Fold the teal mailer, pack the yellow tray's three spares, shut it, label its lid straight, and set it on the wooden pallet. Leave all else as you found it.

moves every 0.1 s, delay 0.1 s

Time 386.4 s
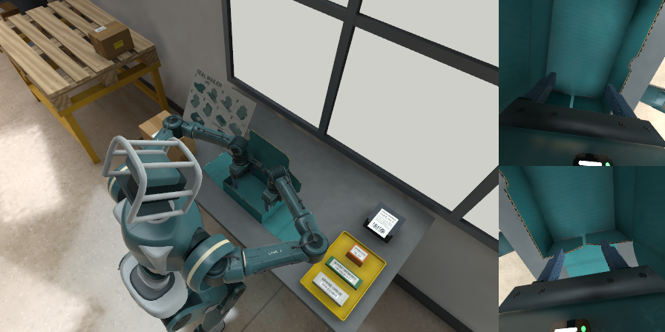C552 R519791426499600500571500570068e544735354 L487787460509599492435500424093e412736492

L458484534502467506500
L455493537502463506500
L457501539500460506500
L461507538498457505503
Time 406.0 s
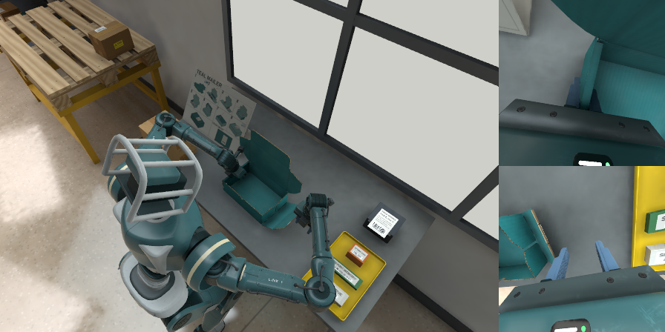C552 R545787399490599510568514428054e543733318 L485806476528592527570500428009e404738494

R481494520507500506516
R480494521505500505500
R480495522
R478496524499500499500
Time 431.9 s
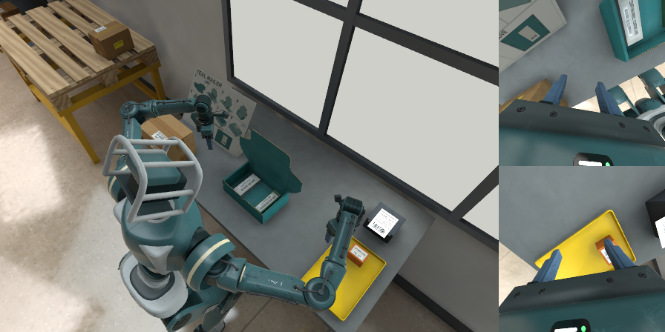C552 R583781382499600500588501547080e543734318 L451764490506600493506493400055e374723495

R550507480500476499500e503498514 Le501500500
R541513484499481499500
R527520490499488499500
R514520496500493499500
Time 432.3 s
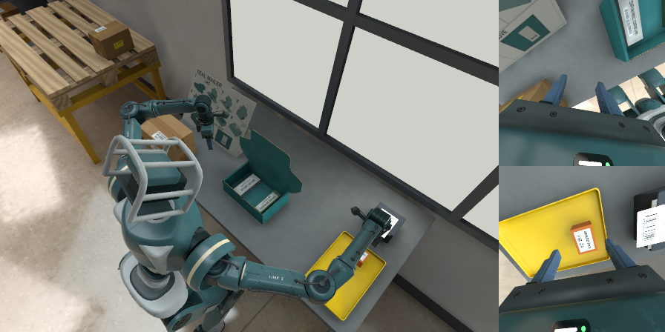C552 R600786374499600500572501569083e544735324 L451764491506600493506493400055e374723494

R506511499
hold
hold
hold
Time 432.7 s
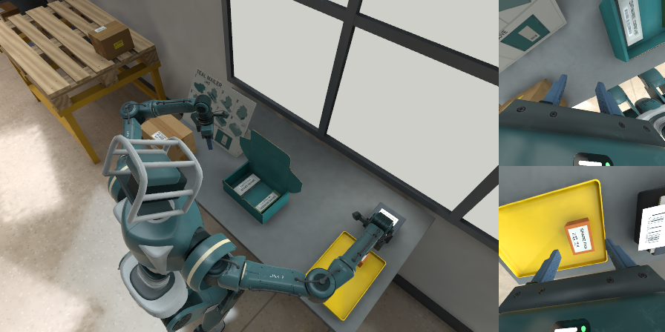C552 R601789374500600500570500571083e544736324 L451764491506600493506493400055e374723494

hold
R499509501500500500496
R498519501500500500492
R498524500
R499523500500500500497
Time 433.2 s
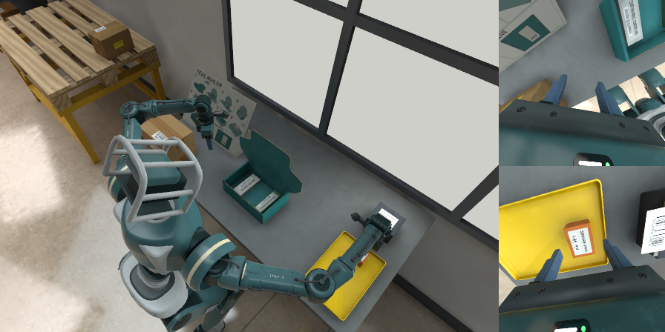C552 R601794374500600500570500571075e544738324 L451764491506600493506493400055e374723495

R499521501
R498518501
R499510500
hold
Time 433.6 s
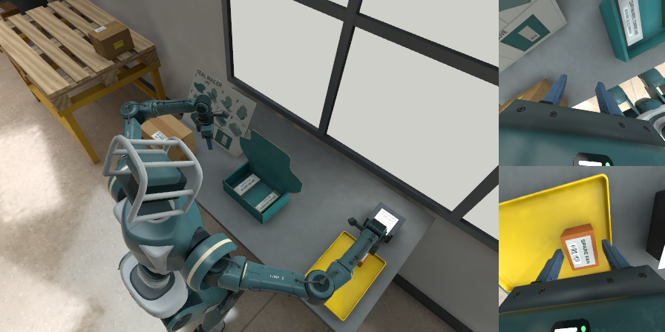C552 R600803375500600500570500571072e544741324 L451764491506600493506493400055e374723495

R500500500
R500500500500500500480
hold
hold
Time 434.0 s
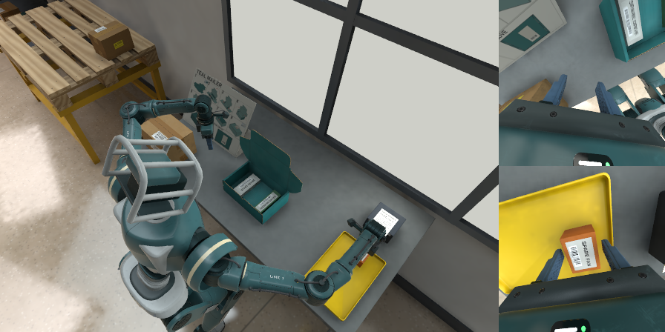C552 R600803374500600500570500571063e544741324 L451764491506600493506493400055e374723495

hold
hold
hold
R500500500500500500484
hold
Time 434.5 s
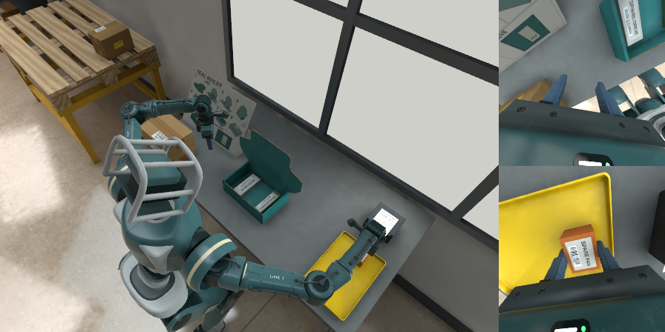C552 R600803374500600500570500571052e544741324 L451764491506600493506493400055e374723495

hold
hold
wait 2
R500480500
R498460501500501500500
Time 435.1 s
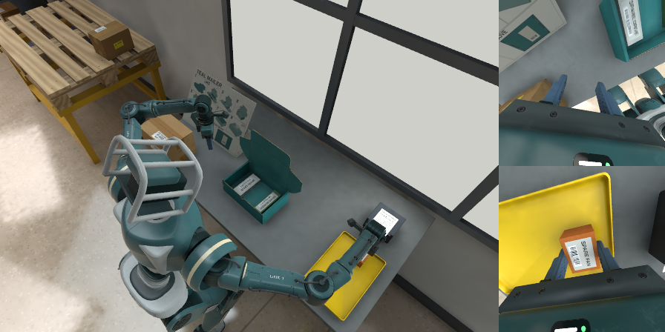C552 R600800374500600500570500571051e544740324 L451764491505600493506493400055e374723495

R491448504500504500500e500480494
R481451508500509500500e499480493
R466464514500516500500
R452480520500522501500
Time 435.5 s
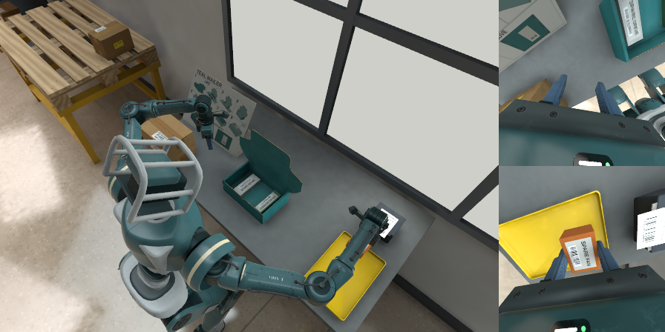C552 R592780378501600500579499561051e544733320 L451764491506600493506493400055e374723495

R446491523500525501500
R444494525501526501500
R443495524501527501500
R443495524501527501500e501497505
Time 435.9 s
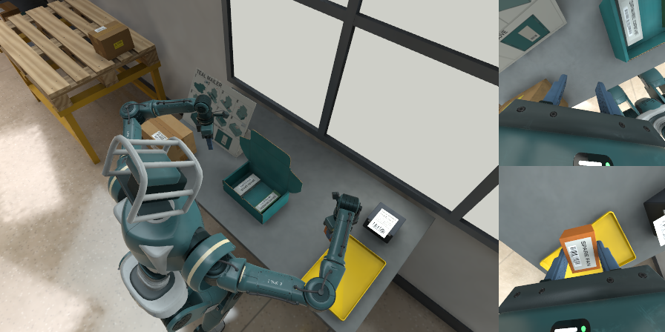C552 R569777388501600500596499527051e543733317 L451764491506600493506493400055e374723495

R444496525500526502500e503497511
R444495525500526502500e504497517
R443495525500526501500e504495519
R444495526501526501500
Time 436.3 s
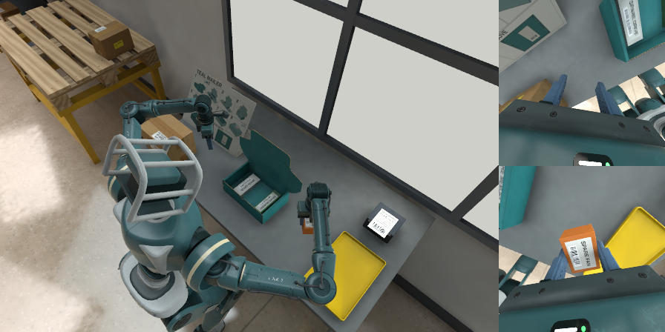C552 R545775398501600500599499489051e544731323 L451764490505600493506493400055e374723495

R447496531501525501500
R451496537501522501500
R456498543500519501500
R461499548500517501500
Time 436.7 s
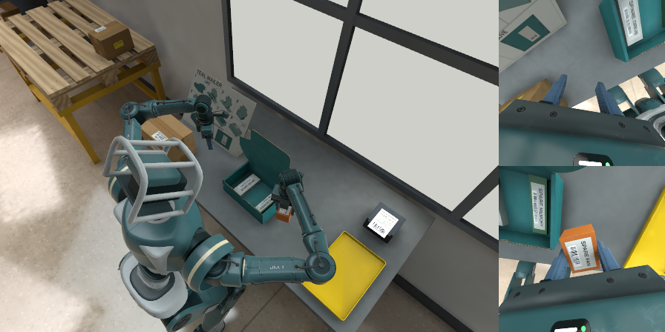C552 R524773413501600500590499457051e545730342 L451764490506600493506493400055e374723494

R464499550501515501500
R465499550501514501500e487494556
R465500550501515500500e483494554
R466505548501514500500e480497550
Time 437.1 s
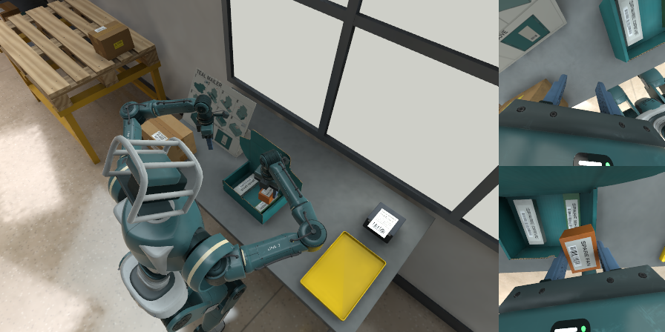C552 R509773434500600499578499438051e540727366 L451764490506600493506493400055e374723495

R473521539501511500500e481506541
R482538529501508500500
R492549516501505501500
R498553506
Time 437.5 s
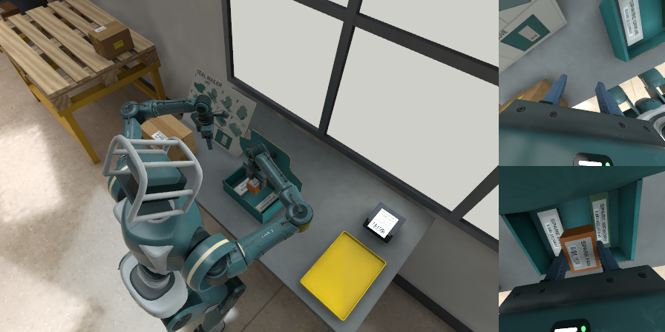C552 R500787447500600499570500428051e534733379 L451764491506600493506493400055e374723495

R502548501
R502537501
R501521500
R500507500
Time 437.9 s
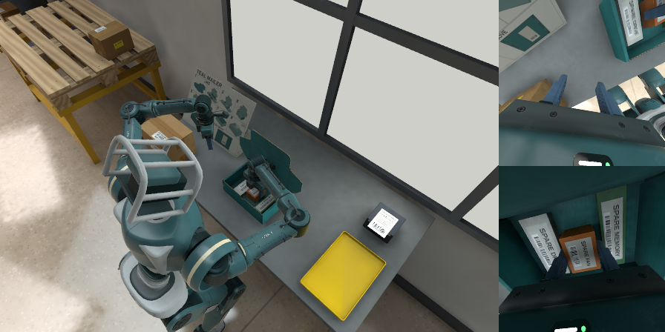C552 R500803447500600500570500428051e533742379 L451764491506600493506493400055e374723495

hold
hold
R500501500500500500510
R500501500500500500509
hold
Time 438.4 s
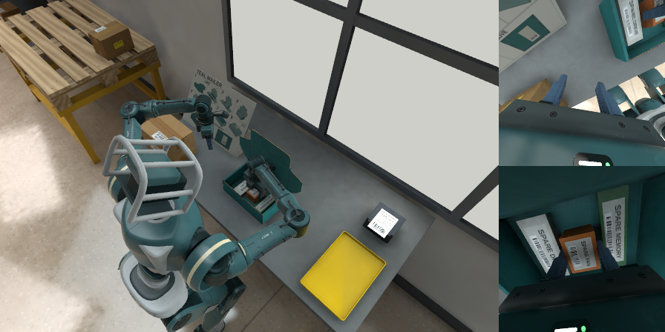C552 R500803447500600500570500428056e533742379 L451764490506600493506493400055e374723495

hold
R499487499e501490500
R496464497e503479498
R498448492501497500500e506474493
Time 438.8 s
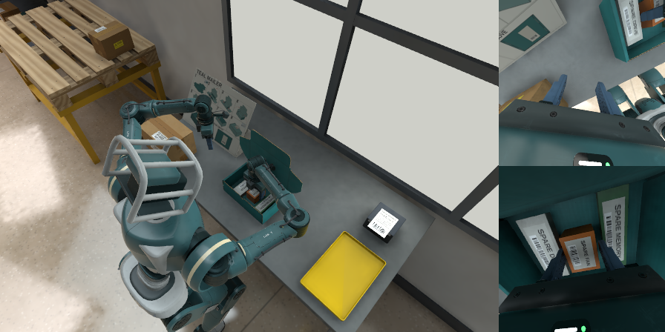C552 R500799447500600500570500428060e534738379 L451764491506600493506493400055e374723494

R505446484502493500500e510473483
R517456474503486501497e516481469
R530472463504479502500e521491452
R538483457505475502496
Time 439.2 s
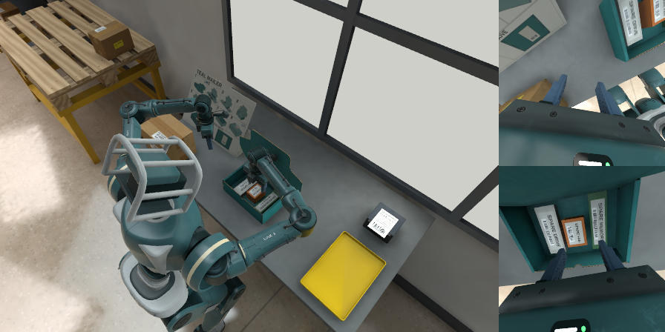C552 R504779438499600504580503440057e540730366 L451764490506600493506493400055e374723495

R540485456506473502500
R540486456505473502500
R540487455505473501500
R541487459508471502495 L510494503500507497500
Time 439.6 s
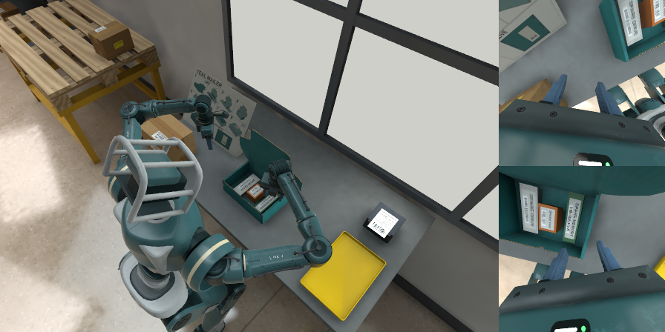C552 R521772420492599511596510475054e546731339 L451764491506600493506493400055e374723495

R543486468512468502500 L526482508498519491500
R544487489518465503500 L541472512496529486500
R541488516525462504500 L548468514496535484500
R533490537529462505490e502510514 L552466513496537483500e541491499
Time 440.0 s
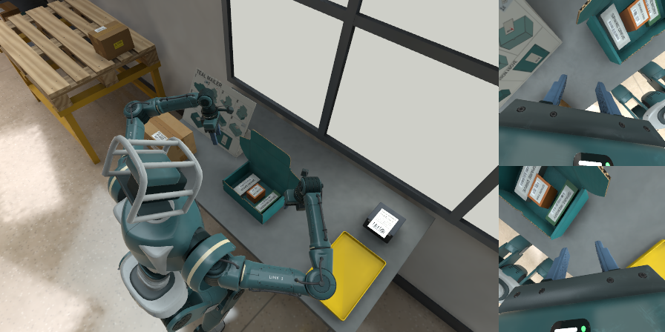C552 R539766411478594527595515526049e544735324 L464756494517598486474491404055e384722495

R523491548530464505500 L553465511496536483500e548491496
R507492548524473504487 L552471499497530485494e551493493
R487496542513486502500 L551483481498519491500e548496490
R480499529504495500481 L548492466500509495482e542496489
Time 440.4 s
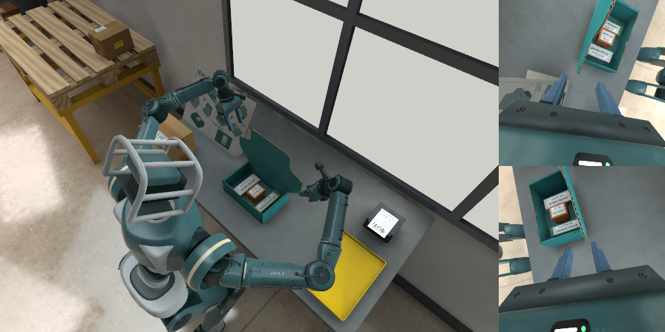C552 R546763429455577545573503568028e546739338 L486743496527591470431496427049e405718492

R488500513 L543497460e534494488
R497500503500500500481 L537500462500500499482e529495488
L531500467e526495488
L520501477504499495483
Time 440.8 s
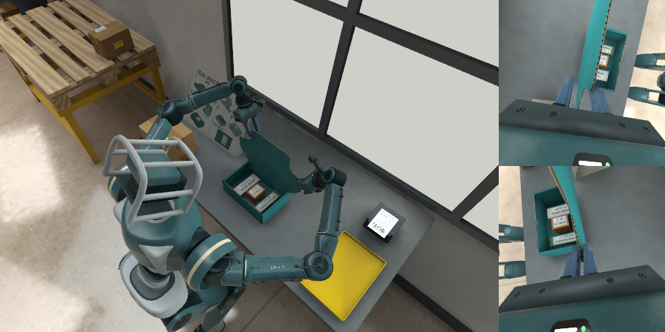C552 R542763435454577545572502570003e545739340 L503742480528591468428498431022e419716487

L505501487513500487500
L495502493520500480500
L492504494524500475497
L492506493525500474500
